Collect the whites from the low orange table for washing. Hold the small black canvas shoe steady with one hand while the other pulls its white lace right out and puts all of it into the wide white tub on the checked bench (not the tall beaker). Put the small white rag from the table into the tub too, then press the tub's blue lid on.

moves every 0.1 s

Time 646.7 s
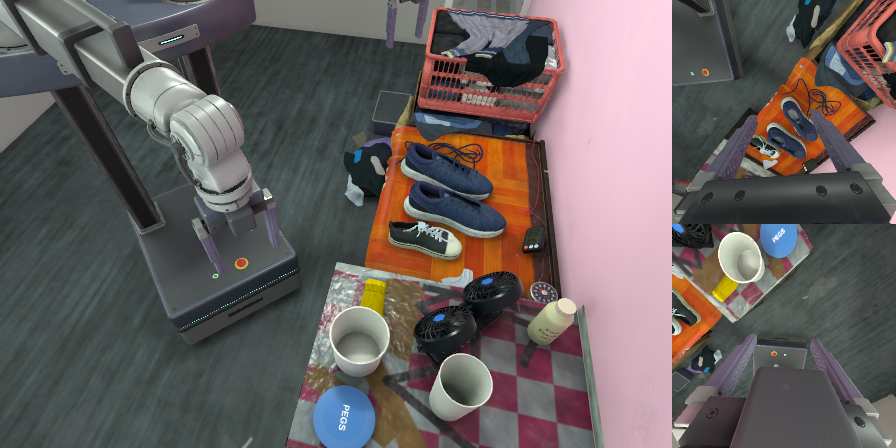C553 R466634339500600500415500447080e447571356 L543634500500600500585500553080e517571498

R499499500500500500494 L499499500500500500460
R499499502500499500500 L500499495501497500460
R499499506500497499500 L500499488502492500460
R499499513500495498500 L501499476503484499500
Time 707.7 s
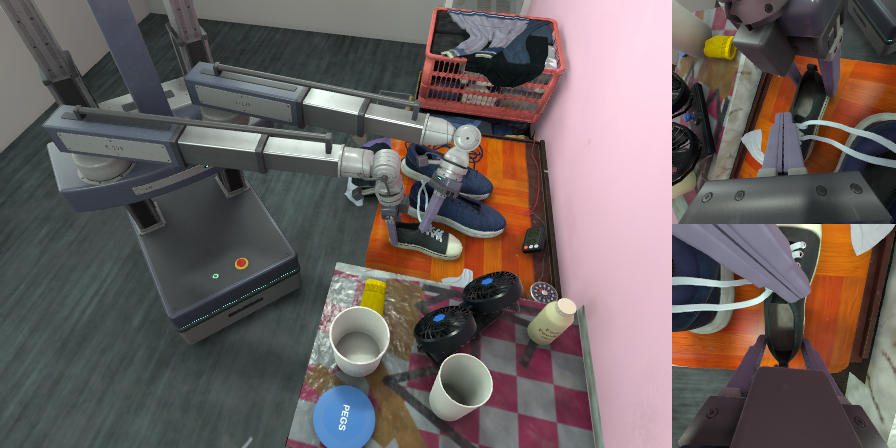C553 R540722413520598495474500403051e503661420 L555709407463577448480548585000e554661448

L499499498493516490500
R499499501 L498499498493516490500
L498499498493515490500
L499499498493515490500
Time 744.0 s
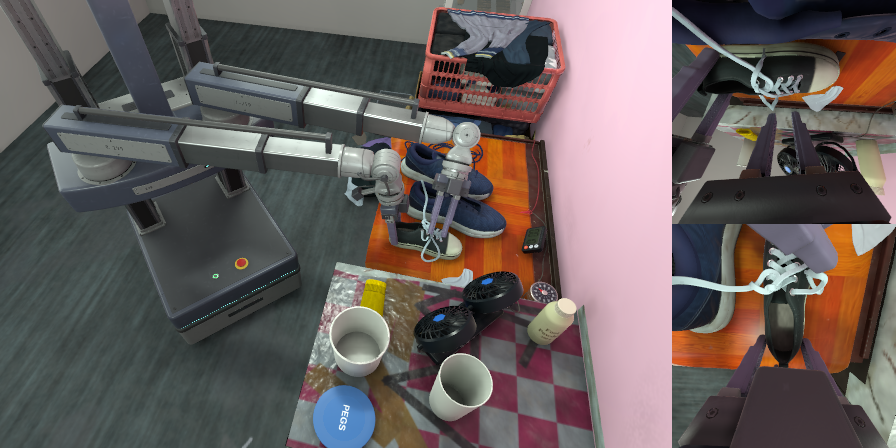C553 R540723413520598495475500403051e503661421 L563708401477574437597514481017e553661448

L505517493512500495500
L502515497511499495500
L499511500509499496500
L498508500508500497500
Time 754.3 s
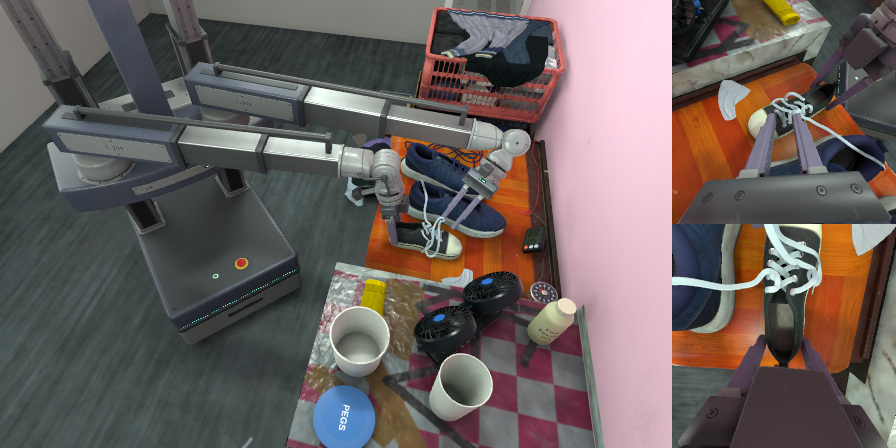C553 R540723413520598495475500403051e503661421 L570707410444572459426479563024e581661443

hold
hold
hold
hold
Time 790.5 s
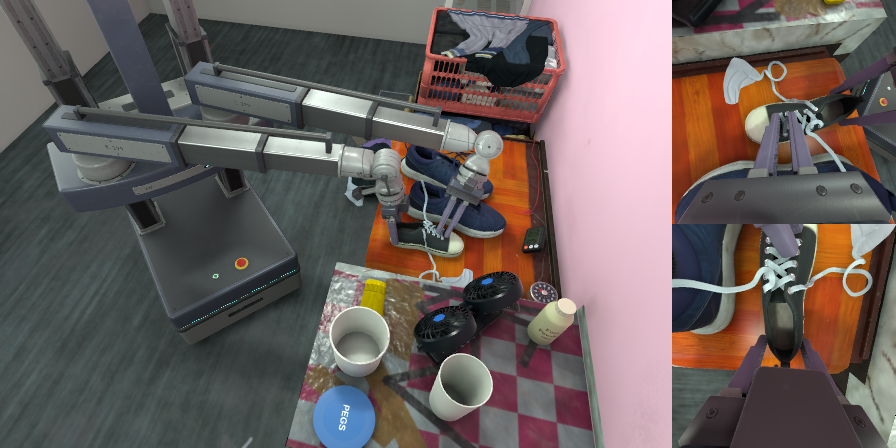C553 R541722413520598495475500403049e503661421 L568713407466583456409483537012e565661442

hold
hold
hold
L500497500498501501500
L500494501497501501512
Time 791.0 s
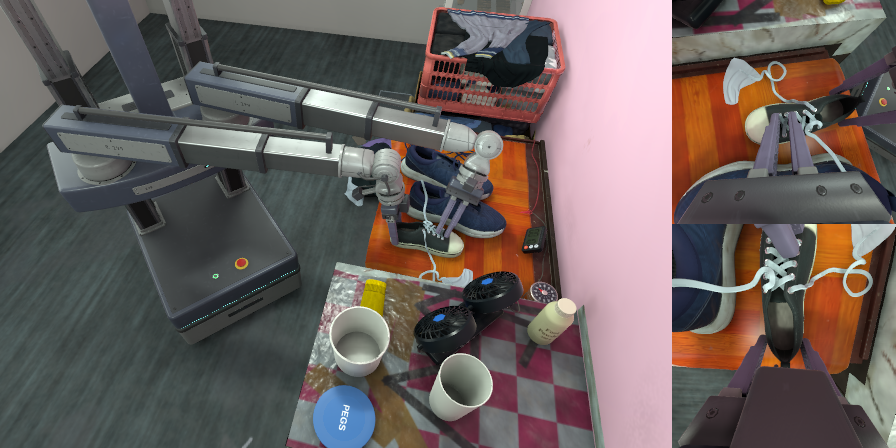C553 R541722413520598495475500403049e503661421 L568713407466583456409483538012e565661442

L499492503494503502500
L497490504493505503500
L495489504493508503500
L493489504493509503500
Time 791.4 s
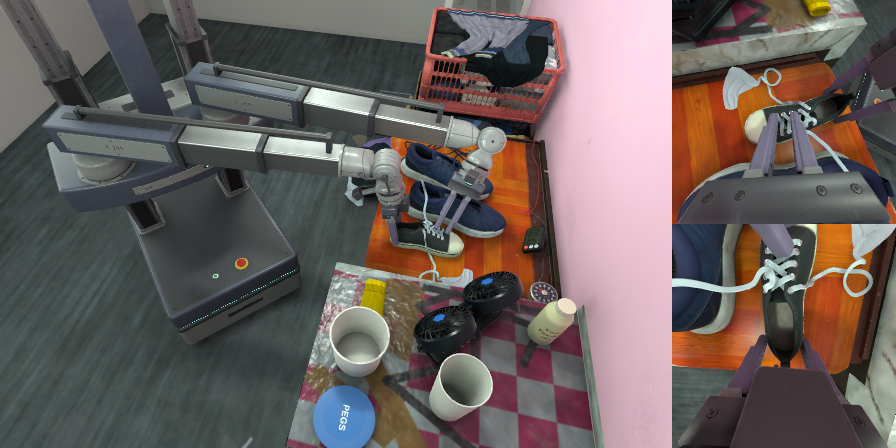C553 R541722413520598495475500403049e503661421 L567710408460578452412483545022e568661446

L492490505494510502500
L492491505494509502500
L493492503495508501500
L495494502496506501500
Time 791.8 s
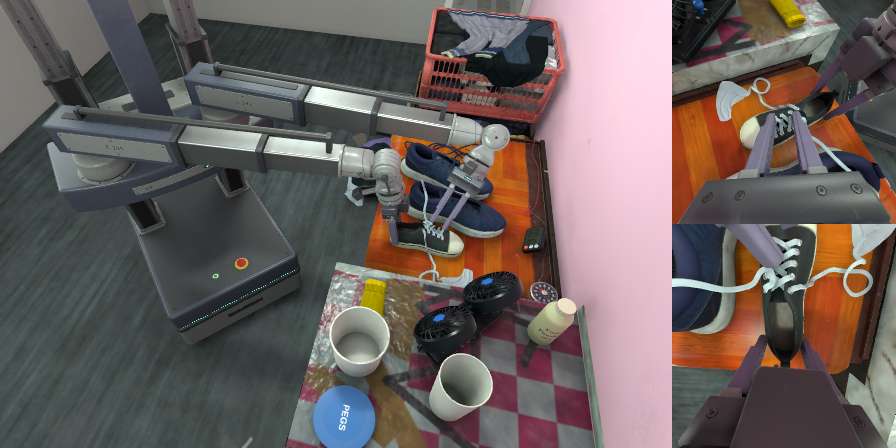C553 R541722413520598495475500403049e503661421 L564707410452573451419485557024e570661448

L497496501
hold
hold
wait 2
L499500500501498500489
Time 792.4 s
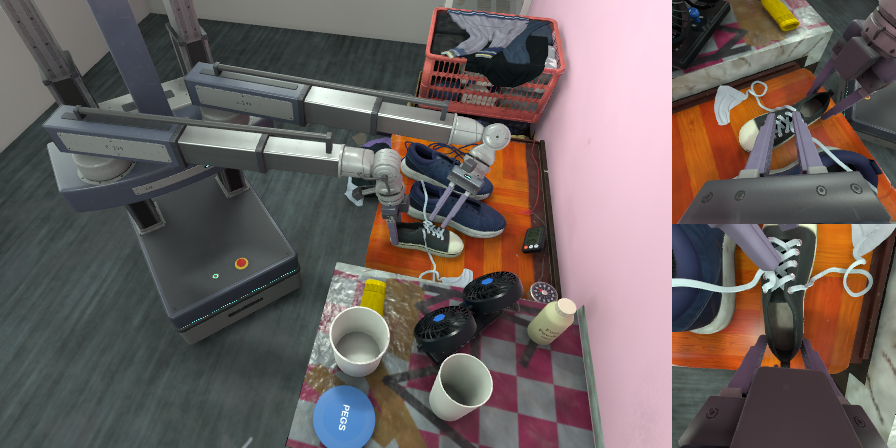C553 R541722413520598495475500403049e503661421 L564706410451572451421486559024e570661448

L498501500502496499500
L497503500503494499500
L496505500504491498500
L496506500504490498500
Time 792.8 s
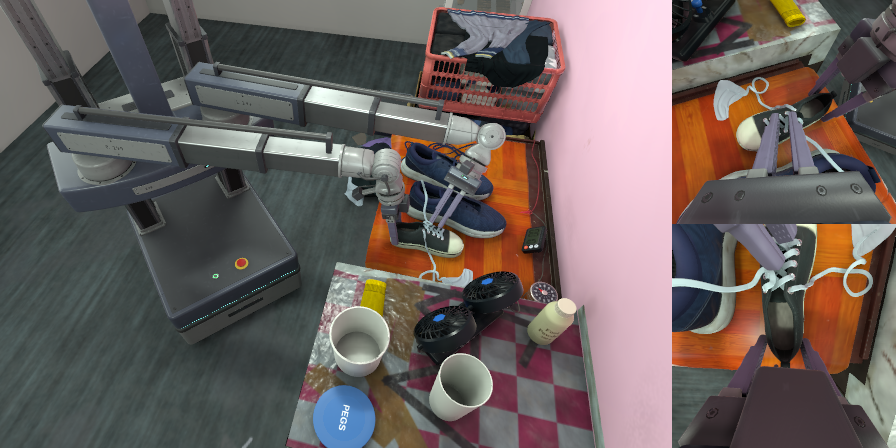C553 R541722413520598495475500403049e503661421 L563708410455574450416485552013e567661448

L495506500504490497500
L496506500504492497500
L497506500505493497500
L498506499505496497500
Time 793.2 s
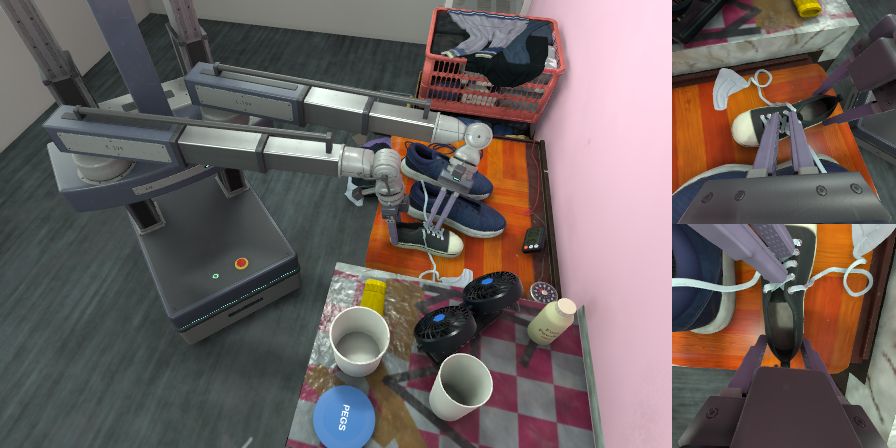C553 R540722413520598495475500403049e503661421 L562711410464579450410485541012e560661449

L499506499505499497500
L499505499504500497500
L499503500503500498500
hold
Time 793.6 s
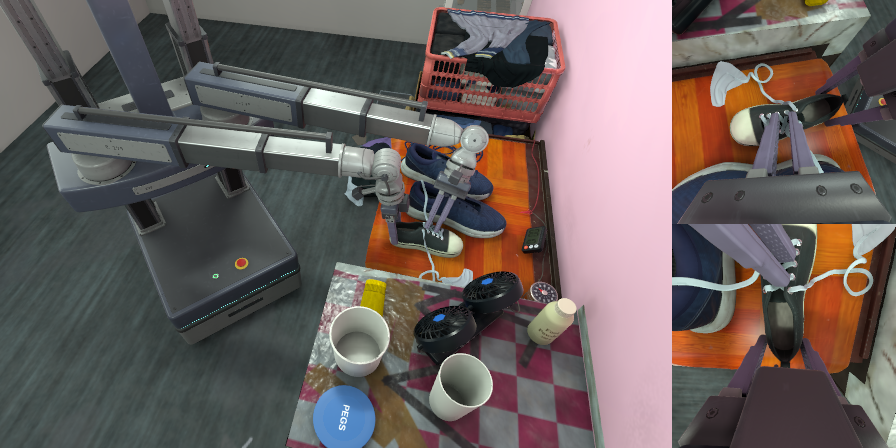C553 R540722413520598494475500403049e503661421 L561713410467582453409486539013e558661447

L500501500
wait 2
L500501500501500499493
L500501500501500499493
L500501500500500499493
hold
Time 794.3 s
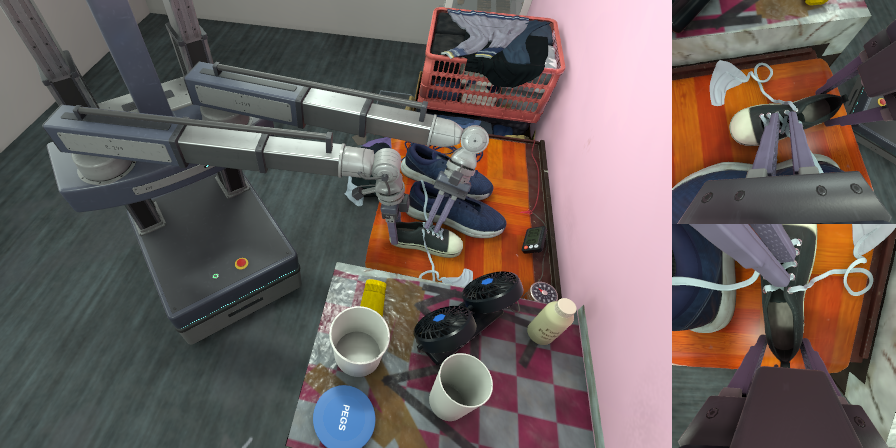C553 R540722413520598494475500403049e503661421 L561713410467582454409485539010e558661446

hold
L502501499500500498500
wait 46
L503500500499500499500
L504498501498500500500
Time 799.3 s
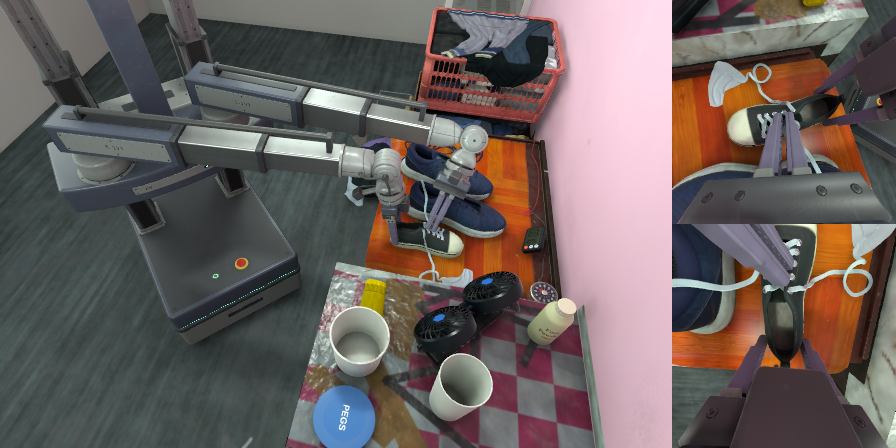C553 R541722413520598495475500403049e503661421 L561712410466582453409485539004e558661447

L505496503497500500500
L506495506497500501495
L506496508
L506498507
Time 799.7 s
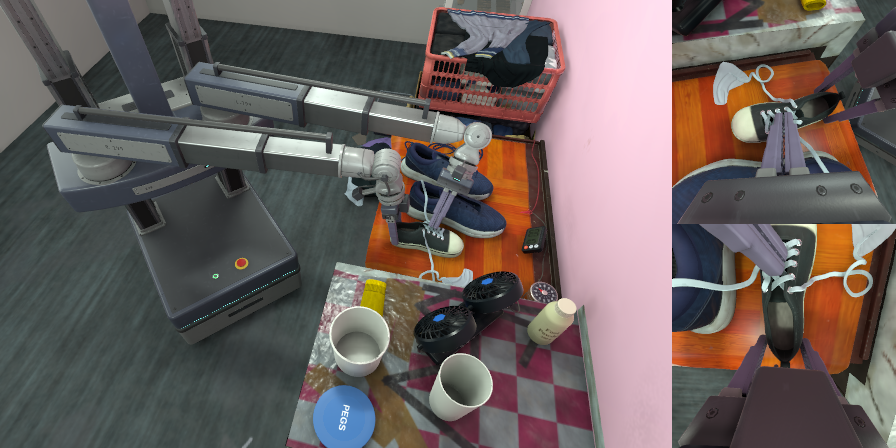C553 R541722413520598495475500403049e503661421 L563711412465580451409485540000e560661450

hold
hold
L499499500
hold
R499499500
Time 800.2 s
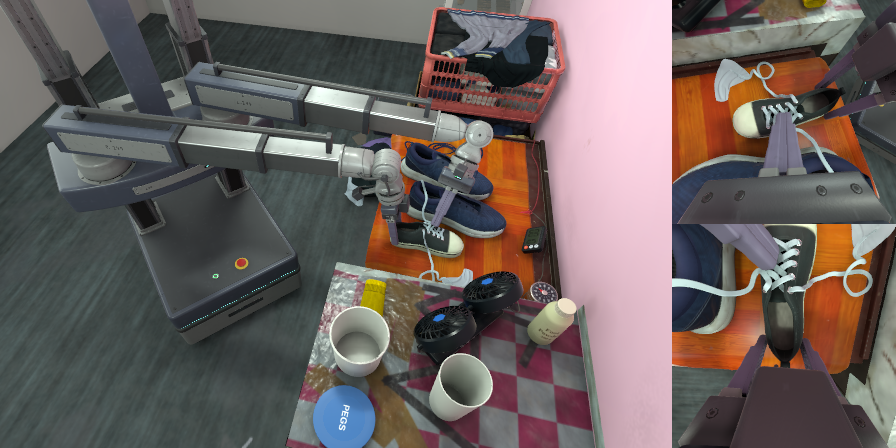C553 R541722413520598495475500403049e503661421 L564711413465580451409485540000e561661450

hold
hold
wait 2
L500498499499501500522
L500496499498503500500
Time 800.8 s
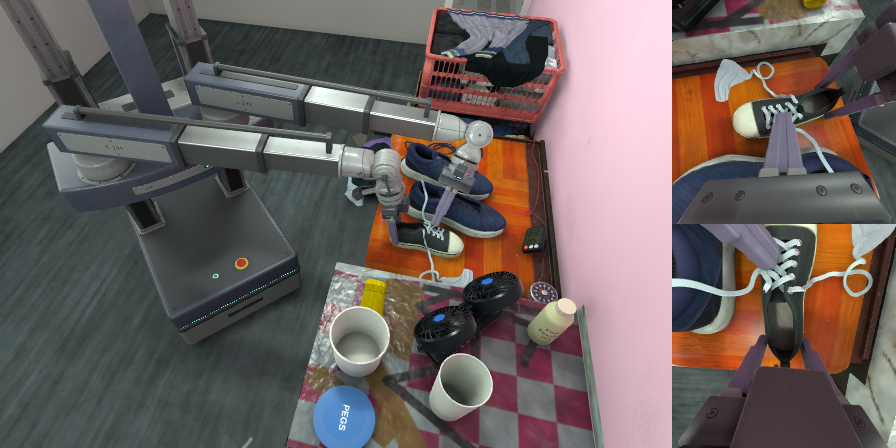C553 R541722413520598495475500403049e503661421 L564711413465580451410486540000e561661450

L500495499497505500500
L499494499496506500500
L499493499495507499500
L499493499495507499500
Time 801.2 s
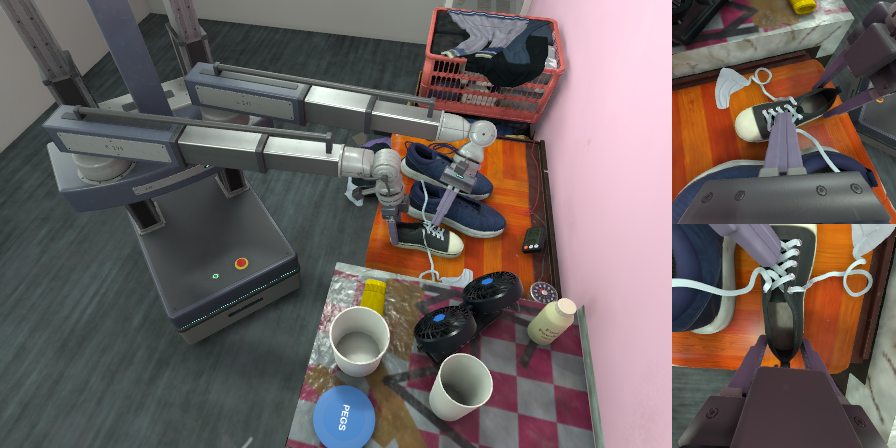C553 R541722413520598495475500403049e503661421 L564710412462577449413488548000e563661451

L500494499496506500500
L500495499497504500500
hold
L499498500499501500500
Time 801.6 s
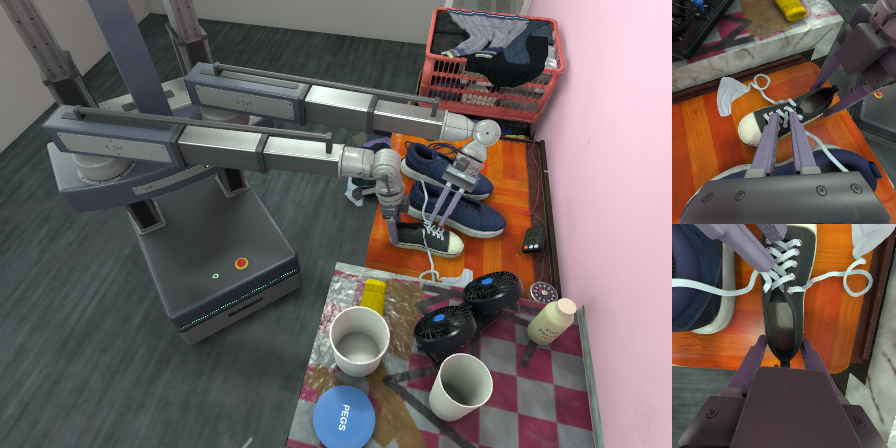C553 R541722413520598495475500403049e503661421 L564708412459575448416491554020e565661451

hold
hold
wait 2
L499499499502499501490
L498500498504499502500
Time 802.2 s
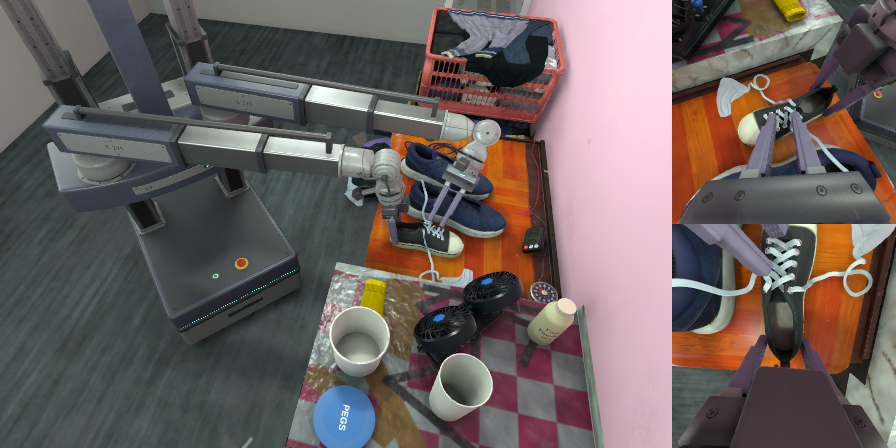C553 R541722413520598495475500403049e503661421 L564708412458575449416490554022e565661451

L497501497506498504500
L497502497508498505500
L497503497510497506500
L497503497510497505500
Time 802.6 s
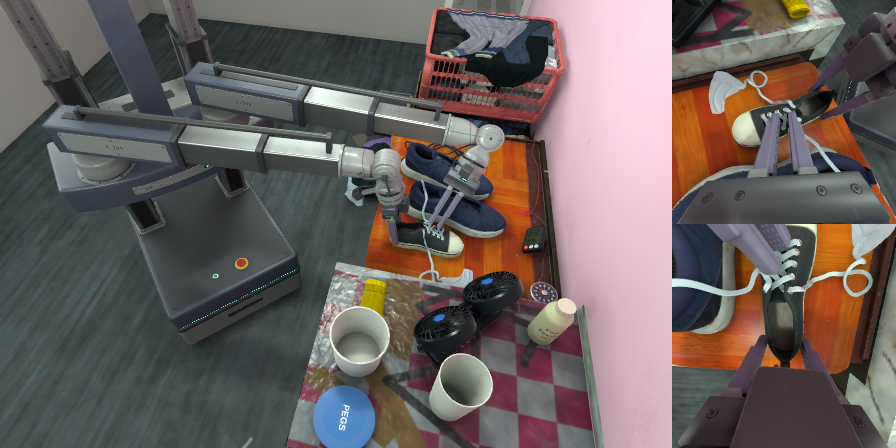C553 R541722413520598495475500403049e503661421 L563710411455577455416479550012e567661446

L496503497509497504500
L497503497509497503500
L497504497507498500500
L498505498505499498500
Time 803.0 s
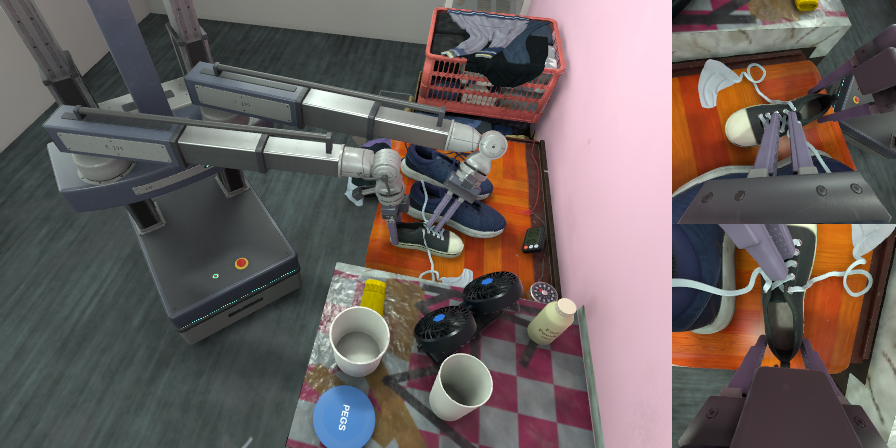C553 R541722413520598495475500403049e503661421 L562711410453580463415470543012e567661441

L498504499503500497500
L499503500502500497500
hold
hold
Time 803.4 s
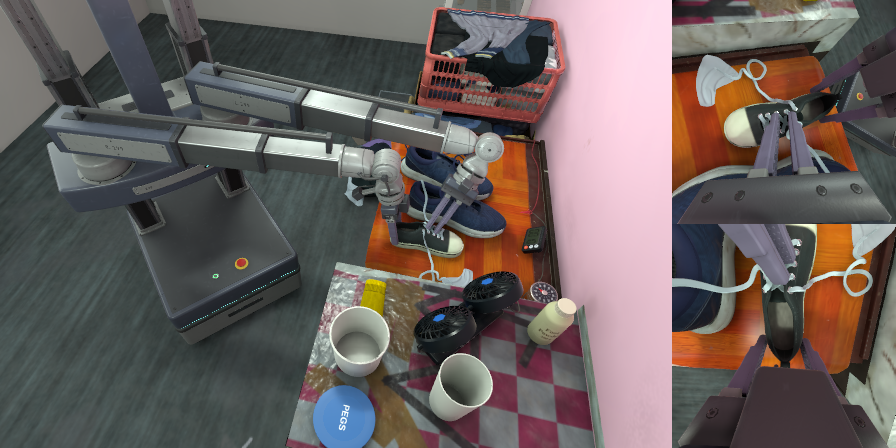C553 R540722413520598495475500403049e503661421 L561713410456583465414472542012e565661440

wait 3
L499500500501500500494
L499500500501500500494
L499499500501500500494
hold
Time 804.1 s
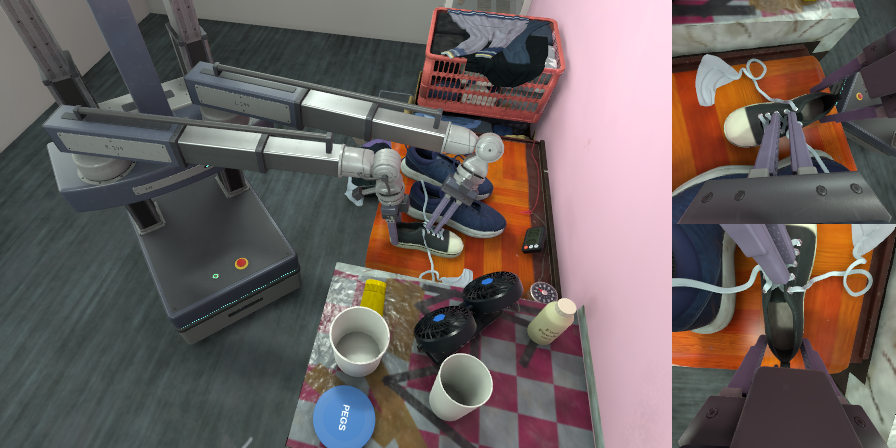C553 R540722413520598495475500403049e503661421 L562713410456583465414472542006e565661440

hold
L499499499500501499495
hold
hold
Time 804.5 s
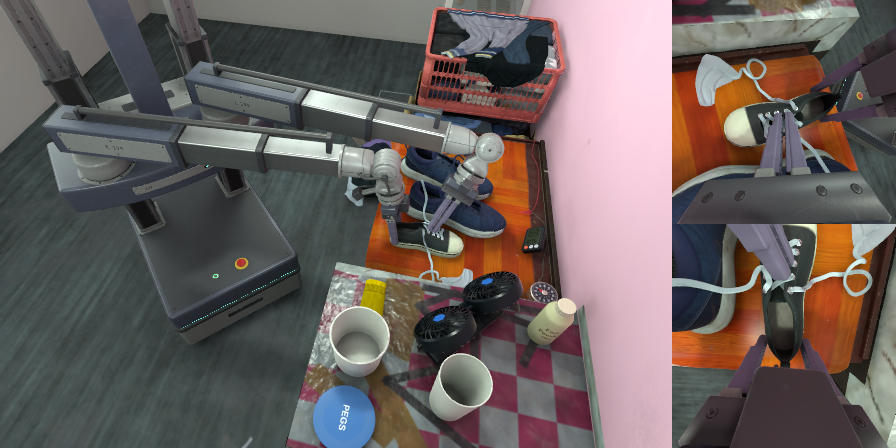C553 R540722413520598495475500403049e503661421 L562713410456583465414472543003e565661440

hold
hold
hold
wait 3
L500498500500500501500
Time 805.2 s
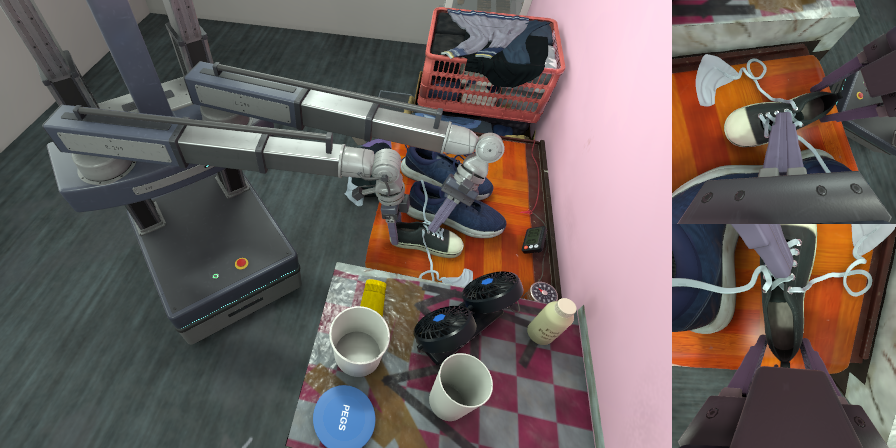C553 R540722413520598495475500403049e503661421 L562713410456583465414472543000e565661440

L501496501499500502500
L502495503498500502500
L503494504497500502500
L505495506498500502500
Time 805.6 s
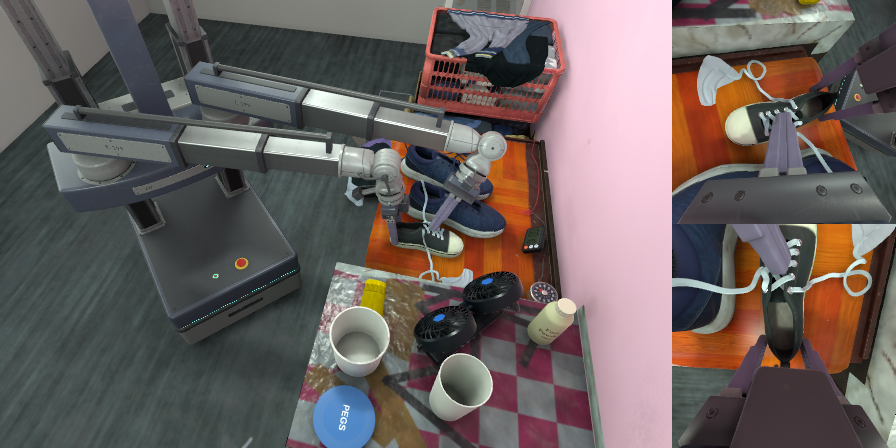C553 R540722413520598495475500403049e503661421 L562712411454581463415471543000e567661442

L507496508
L507498508
L506500506501500499500
hold
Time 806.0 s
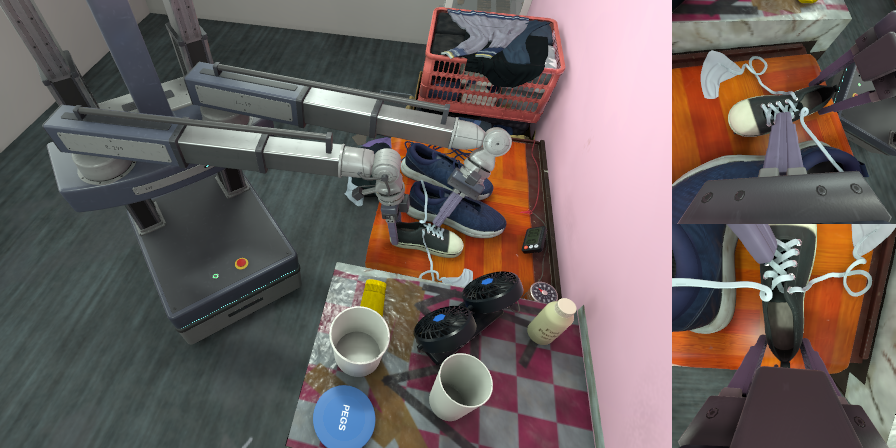C553 R540722413520598495475500403049e503661421 L565711414453580463415470544000e570661444

hold
hold
hold
L502498502500500500500
L503497502499500501500
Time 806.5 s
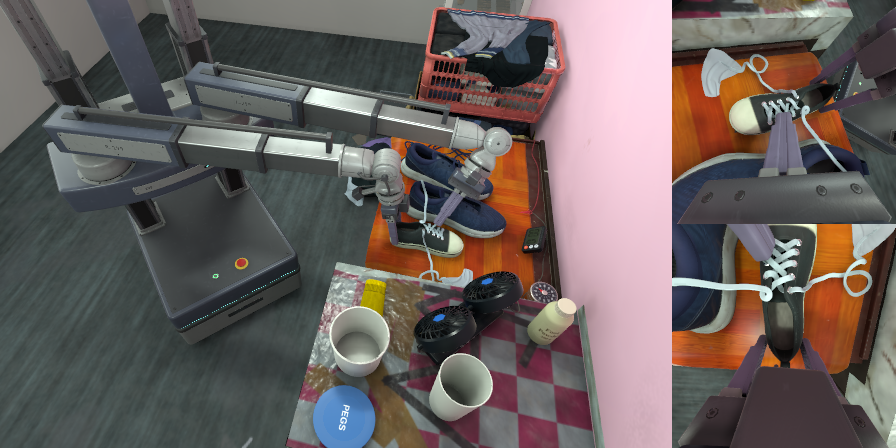C553 R540722413520598495475500403049e503661421 L566711414453580463415470543000e571661444

L504497503
L505497503
L504498503
L503498502500500500500
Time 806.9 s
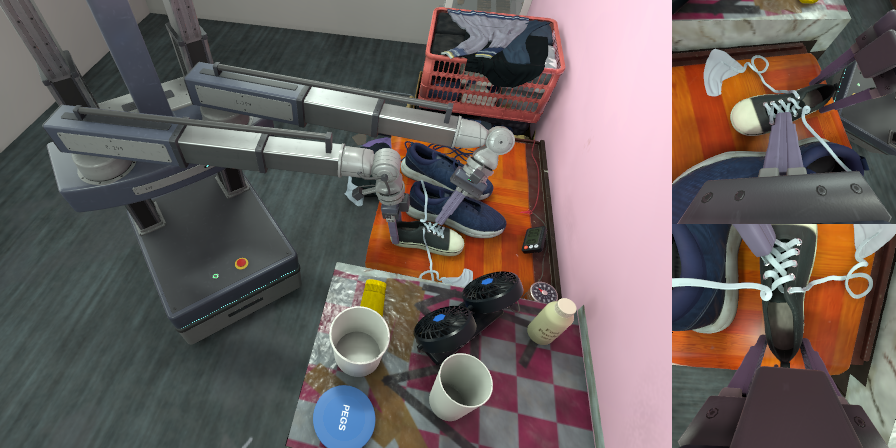C553 R541722414521598495476500403049e503661421 L566711414452579462415470544000e572661445

hold
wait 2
L502499502501500500512
hold
L502500502500500499500
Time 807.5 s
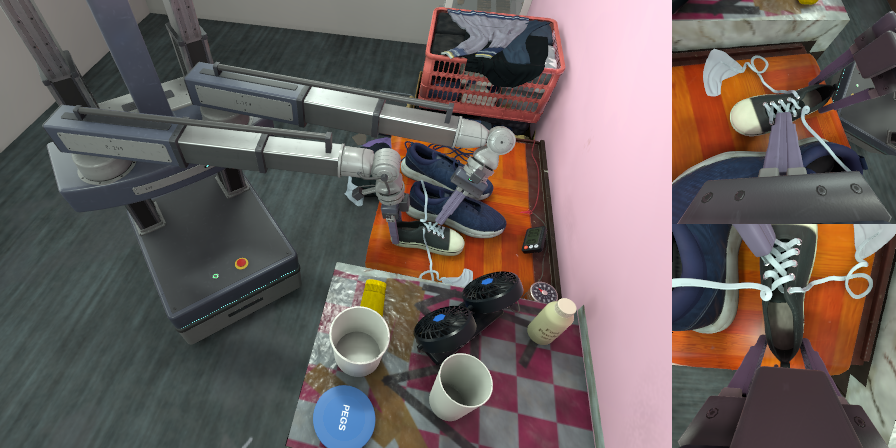C553 R541722414521598495476500403049e503661421 L566711414451579462416469544000e573661445

hold
hold
R499499498
L500499499
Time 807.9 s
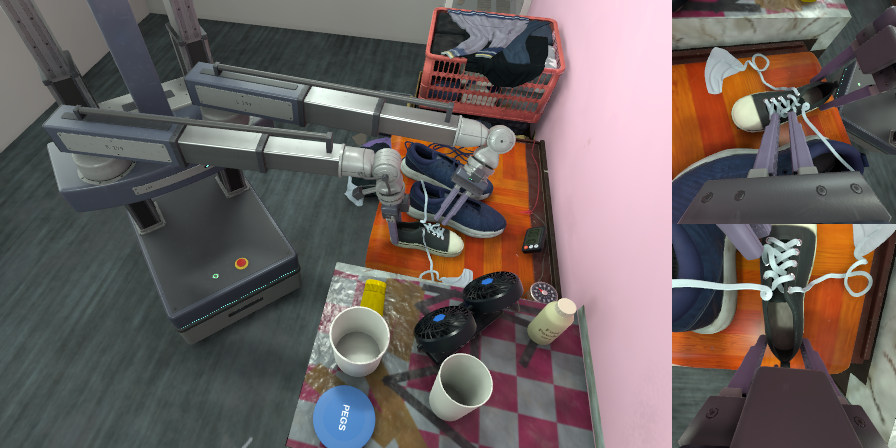C553 R541722414520598495475500403049e503661421 L567711415452579462415470544012e573661446

hold
hold
hold
hold
L499497500499500501500
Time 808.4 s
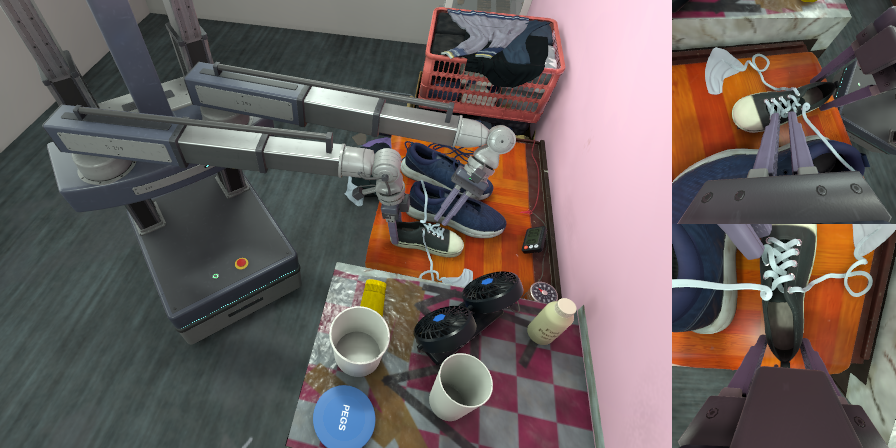C553 R541722414520598495475500403049e503661421 L567711415452579462415470544012e573661446

L500494500496501501510
L500491501493502501500
L500489500491503501500
L497490498491504500500
